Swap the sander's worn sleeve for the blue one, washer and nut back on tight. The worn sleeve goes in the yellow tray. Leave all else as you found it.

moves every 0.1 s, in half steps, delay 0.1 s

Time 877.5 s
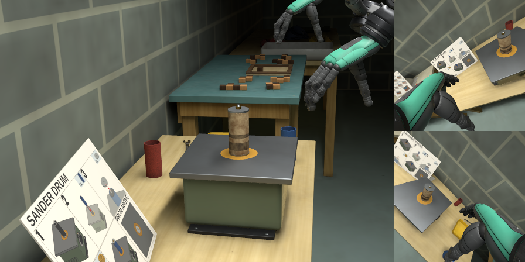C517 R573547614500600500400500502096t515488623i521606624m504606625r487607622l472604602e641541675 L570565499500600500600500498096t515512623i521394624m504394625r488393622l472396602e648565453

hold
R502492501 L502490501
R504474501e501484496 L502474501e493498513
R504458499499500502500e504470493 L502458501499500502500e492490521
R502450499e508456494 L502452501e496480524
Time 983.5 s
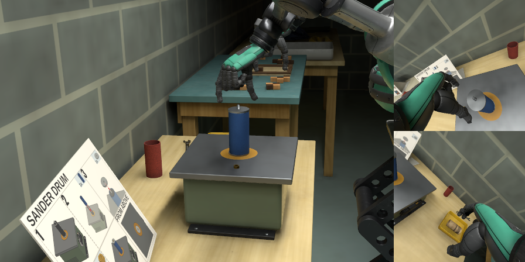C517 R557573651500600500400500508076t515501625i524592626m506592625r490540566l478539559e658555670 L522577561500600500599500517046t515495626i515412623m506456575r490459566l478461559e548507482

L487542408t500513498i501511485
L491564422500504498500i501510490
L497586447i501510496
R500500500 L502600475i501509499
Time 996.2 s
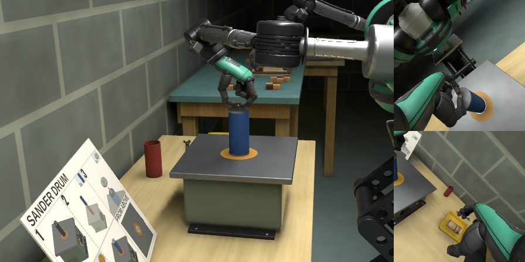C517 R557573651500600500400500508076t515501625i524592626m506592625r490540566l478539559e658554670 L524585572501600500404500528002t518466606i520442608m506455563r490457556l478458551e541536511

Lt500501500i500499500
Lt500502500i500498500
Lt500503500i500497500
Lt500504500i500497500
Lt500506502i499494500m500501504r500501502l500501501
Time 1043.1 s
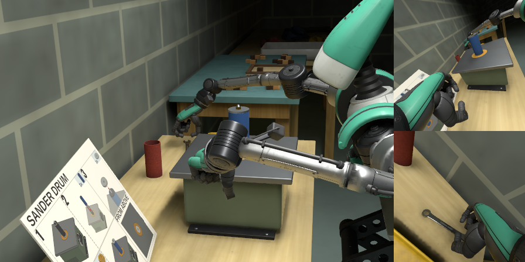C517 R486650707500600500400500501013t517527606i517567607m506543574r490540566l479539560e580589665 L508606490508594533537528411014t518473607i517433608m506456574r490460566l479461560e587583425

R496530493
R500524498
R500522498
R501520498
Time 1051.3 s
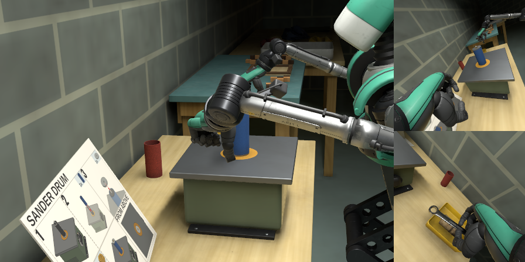C517 R541609675499600500400499500001t518534606i518558608m506543568r490541561l479538554e643593672 L509585490508594533536529411014t518473607i517433608m506456574r490460566l479461560e588566424

R500458500e508442498 L500456500e500454498
R498454500e506440499 L498454500e500454500
R500454500e504442499 L498454500e498456500
R500456500e504448499 L498458500e498458500
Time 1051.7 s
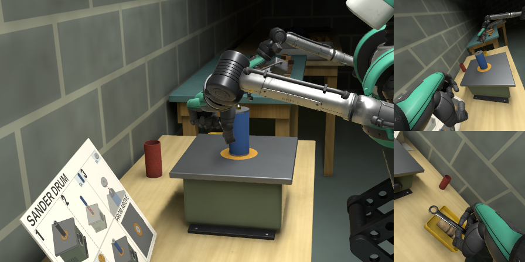C517 R541600675499600500400499500001t518534606i518558608m506543568r490541561l479538554e644581672 L509576490508594533536528411014t518473607i517433608m506456574r490460566l479461560e587557424

R500462502e501456498 L498462500e498462500
R498472500e499466496 L498472500500500498500e498464500
R498486500500500498500e499480494 Le500472500
R498498500
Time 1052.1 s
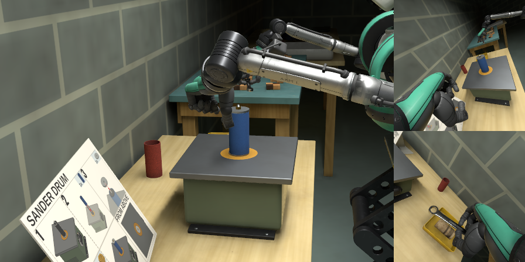C517 R541593675499600500400499500001t518534606i518558608m506543568r490541561l479538554e645571671 L508569490509594533537528411014t518473607i517433608m506456574r490460566l479461560e587547424

hold
hold
hold
R502494500
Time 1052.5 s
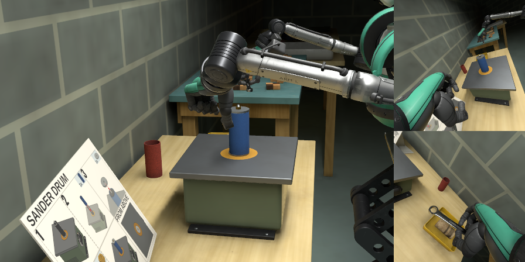C517 R540594675500600500400500500001t518534606i518558608m506543568r490541561l479538554e644571671 L508569490509594533537528411014t518473607i517433608m506456574r490460566l479461560e587547424

hold
Lt500502504i499496506
Lt500512513i497485515
Lt499526517i497471516
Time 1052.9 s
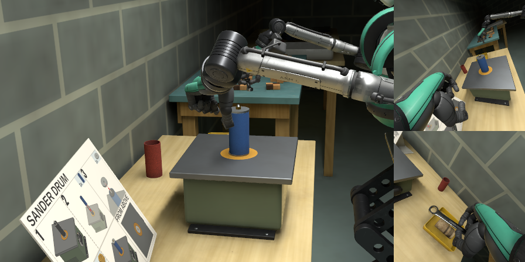C517 R541593675500600500400500500001t518534606i518558608m506543568r490541561l479538554e644571671 L508569490509594533537528411016t518475609i517431611m506456574r490460566l479461560e587547424

Lt498533512i499467509
Lt499526504
Lt498514499
Lt499506499
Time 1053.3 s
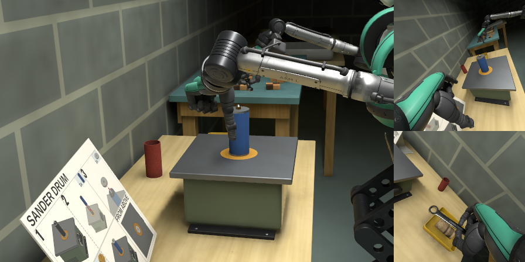C517 R541593675500600500400500500001t518534606i518558608m506543568r490541561l479538554e644571671 L508569490509594533537528411068t517508624i515395624m506456574r490460566l479461560e587547424

hold
R500498498 L500500500500500498500t499493501i500502501
R499494488500502500500 L497500503498494492500t500488501i500508501
R496488474 L493500504498488484500t500486501i500511501
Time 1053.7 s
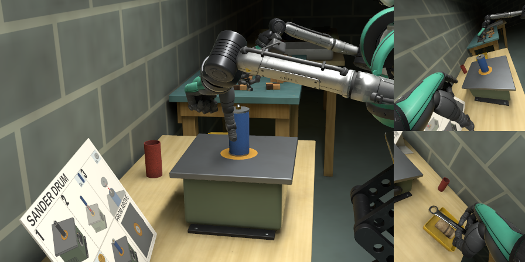C517 R541593675500600500400500500001t518534606i518558608m506543568r490541561l479538554e644571671 L508569490509594533537527411068t515509624i515396624m506456574r490460566l479461560e587547424

R491478449500504500500 L491502506496484474500i500512501
R487468425500506500500 L489504507494480468500t500495499i500513500
R485460405500508500500 L487506507494478467500t500497498i500513500
R485456397500508500500 L487504507494478467500t500492500i500512500
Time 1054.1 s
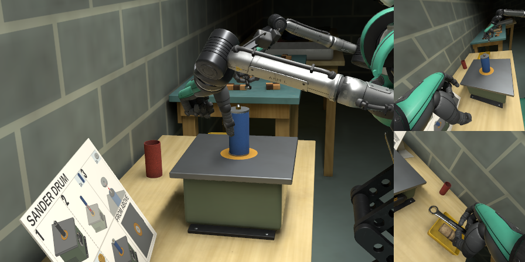C517 R539588663500600500400500503001t518534606i518558608m506543568r490541561l479538554e642569672 L507570492523592532552516416047t515496625i515412625m506456574r490460566l479461560e582550426

R483456391500508502500 L487504507491478465500t500489500i500512500
R481456391500508502500 L487504507491478465500t500489500i500511500
R481458391500510500500 L489506507494478467500t500490500i500505500
R481458389500508500500 L489506507494478467500t500491500i500504500
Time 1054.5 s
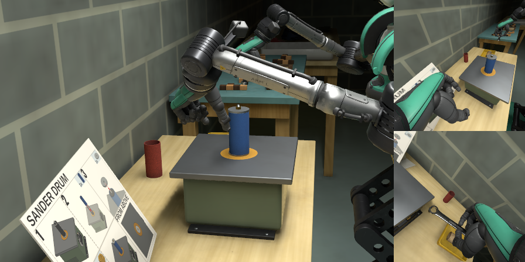C517 R535580642499600500400499509001t518534606i518558608m506543568r490541561l479538554e630572671 L505571493540586532566498425029t515485625i515427625m506456574r490460566l479461560e575555429

R482464387500508500500 L489506507494478467500t500492499i501511498m500500499r500500499l500499499
R482470387500508500500e400496463 L489506507492478467500t500501500i500502500m500501500r499500500l500499500
R482480385500508500500e412472468 L489506507492478467500t500498500i500502500r499500500
R482488385500508500500e421452474 L489506507493478465500t499500500i499495501m500500501r500500501
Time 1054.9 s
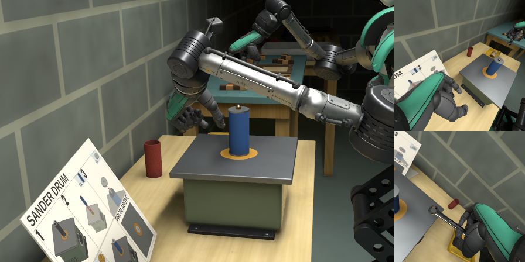C517 R531573619500600500401500515001t518534606i518558608m506543568r490541561l479538554e609575664 L503572495554576536574478436019t515479624i516432625m506457574r490460566l479461559e570557433

R482496385498506500500e424446469 L491508506493478465500t500498500
R482500385498506500500e425442463 L489508507494478467500
R482502385498506500500e427438454 L489506507494478467500
R482502385500508500500e429432446 L491506506494478467500
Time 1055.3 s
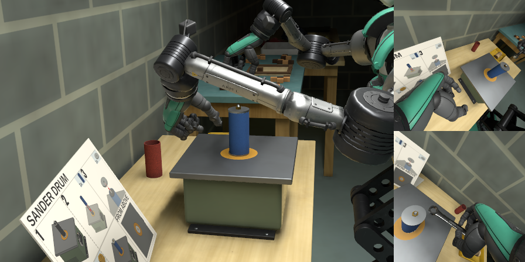C517 R527573596500600500402500520001t518534606i518558608m506543568r490541561l479538554e593564658 L501573496565563542575457449020t515477624i515429625m506457575r490460566l479461560e565559437

R482502385499508502500e433436436 L491506506492478467500
R483502383499506502500e436440427 L491506506492480467500
R484504385498506500500e440444416 L491508506493480465500
R482502387500506500500e447448410 L491508506494478467500
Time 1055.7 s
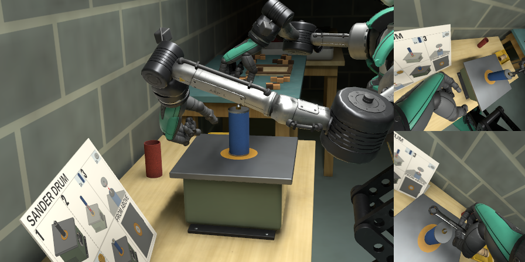C517 R523574572500600500403500525001t518534606i518558608m506543568r490541561l479538554e579551645 L500574498572549549569438463020t515477624i515429625m506457575r490460566l479461560e560559440

R484508401500506502500e456472414 L493508506494478467500
R486514419499504502500e470478429 L495506505494478467500
R490526443e482484451 L496508507493478465500
R491532463e490488469 L494506510493478465500
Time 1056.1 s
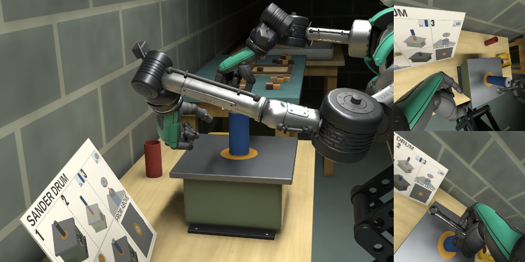C517 R520576553500600500404500528001t518534606i518558608m506543568r490541561l479538554e569544629 L498575499573534559556421476020t515477624i515429625m506457575r490460566l479461560e557560444

R494534477 L494508510494478467500
R496526483 L494508510494478467500
R500516490500500500500 L496510509492478467500
L499508511493478465500
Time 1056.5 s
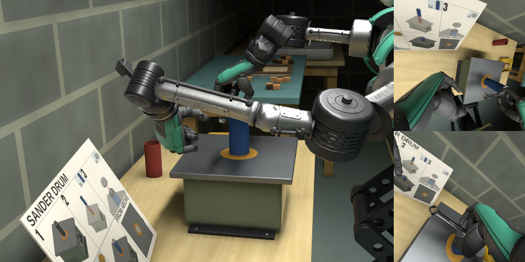C517 R519583548500600500404500528001t518534606i518558608m506543568r490541561l479538554e568543624 L497577502570519569538408487020t515477624i515429625m506457575r490460566l479461560e555561446

L499508513494478467500
L500510515494478467500
L502510518494480467500
L505512521494480467500
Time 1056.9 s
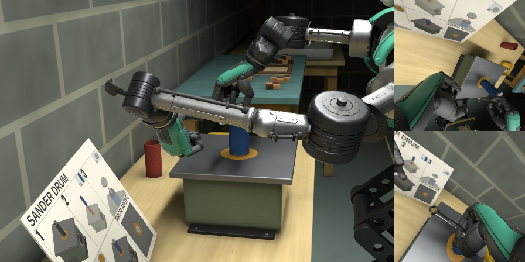C517 R519583548500600500404500528001t518534606i518558608m506543568r490541561l479538554e567544623 L496578505561507579517401496020t515477624i515429625m506457575r490460566l479461560e554562448

L516516533496484474500
L525518543496490484500
L527516543498496492500
L520510532
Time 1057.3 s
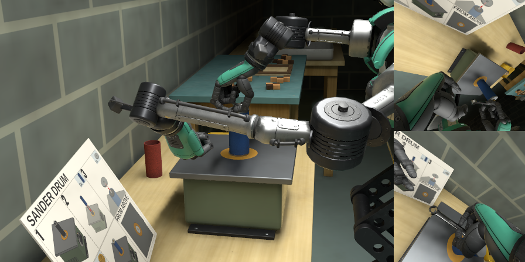C517 R519583548500600500404500528001t518534606i518558608m506543568r490541561l479538554e567544623 L500581512554500584501400500020t515477624i515429625m506457575r490460566l479461560e555565447

L511506518
hold
hold
hold
R500496500 L502496500
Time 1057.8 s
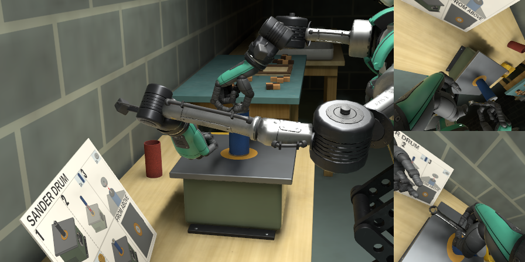C517 R519583548500600500404500528001t518534606i518558608m506543568r490541561l479538554e567544623 L501582515554500584500400500020t515477624i515429625m506457575r490460566l479461560e556566446

Re498504499 Le501498496
Re494510500 Le499506494
Re491518498 L500498500e496518493
R500498500e489522499 Le494528493
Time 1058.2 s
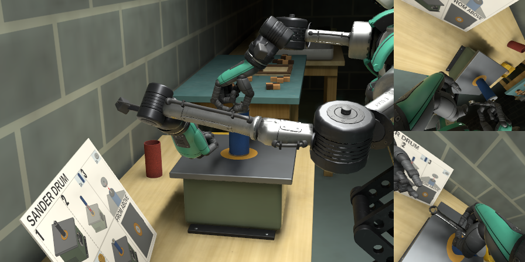C517 R519583548500600500404500528001t518534606i518558608m506543568r490541561l479538554e567545623 L502582515554500584500400500020t515477624i515429625m506457575r490460566l479461560e556566446

Re487524497 Le494532493
Re487526497 Le492534494
Re486528495 Le490534494
Re486528495 L500498500e491534496
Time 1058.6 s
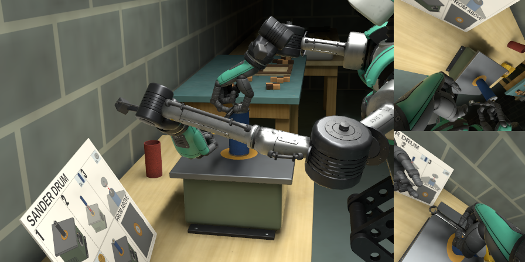C517 R519583548500600500404500528001t518534606i518558608m506543568r490541561l479538554e564550623 L501582515554500584500400500020t515477624i515429625m506457575r490460566l479461560e554572444

R500498500e486524495 Le491532498
Re489520497 L500500500e493526498
R502500500 Le496520499
hold
